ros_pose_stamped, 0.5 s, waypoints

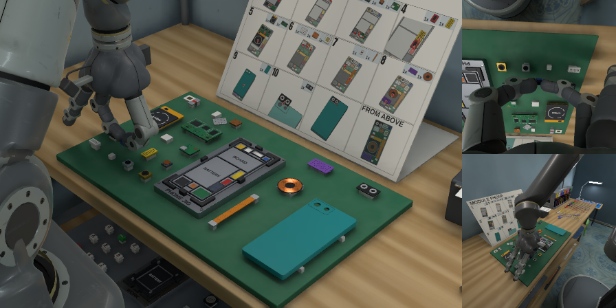R 426 372 48, 0 0 -100, -8 100 0, 5, tips 0 -15 158, 30 118 163, 0 13 160, -30 118 163. Base. Camera -72 -533 692, 52 65 -55, 77 -63 -2
pose: {position: {x: 0.4257, y: 0.3718, z: 0.0481}, orientation: {x: -0.042, y: 0.999, z: -0.001, w: 0.001}}
gripper: {position: 0.0049}
thumb: {thumb_x: 0.0000, thumb_y: -0.0154, thumb_z: 0.1577}
index: {index_x: 0.0303, index_y: 0.1180, index_z: 0.1628}
middle: {middle_x: 0.0000, middle_y: 0.0128, middle_z: 0.1600}
ring: {ring_x: -0.0303, ring_y: 0.1180, ring_z: 0.1628}
base: {forward: 0.0000, left: 0.0000, turn_left: 0.000}

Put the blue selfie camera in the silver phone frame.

pose: {position: {x: 0.5046, y: 0.2890, z: 0.0499}, orientation: {x: -0.042, y: 0.999, z: 0.000, w: -0.001}}
gripper: {position: 0.0032}
thumb: {thumb_x: 0.0000, thumb_y: -0.0147, thumb_z: 0.1571}
index: {index_x: 0.0303, index_y: 0.1176, index_z: 0.1622}
middle: {middle_x: 0.0000, middle_y: 0.0120, middle_z: 0.1599}
ring: {ring_x: -0.0303, ring_y: 0.1176, ring_z: 0.1622}
base: {forward: -0.0001, left: 0.0000, turn_left: 0.000}
